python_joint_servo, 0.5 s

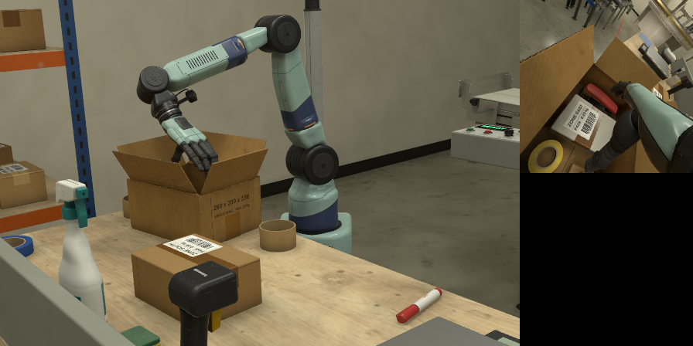R joints 55 15 5 90 34 88 -113, 358 -261 140, 0 0 -100, 55 84 0, 96, tips 15 -26 115, 21 119 115, 4 120 117, -13 121 113, -28 115 94. Camera 1915 128 540, -96 -14 -25, -13 99 -4
arm.servo_j([0.966, 0.263, 0.080, 1.575, 0.591, 1.535, -1.971])
arm.gripper.move(0.096)
arm.move_thumb(0.015, -0.026, 0.115)
arm.move_index(0.021, 0.119, 0.115)
arm.move_middle(0.004, 0.120, 0.117)
arm.move_ring(-0.013, 0.121, 0.113)
arm.move_little(-0.028, 0.115, 0.094)

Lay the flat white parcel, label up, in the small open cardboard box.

arm.servo_j([0.962, 0.227, 0.077, 1.323, 0.608, 1.773, -1.808])
arm.move_thumb(0.015, -0.027, 0.115)
arm.move_little(-0.028, 0.117, 0.092)
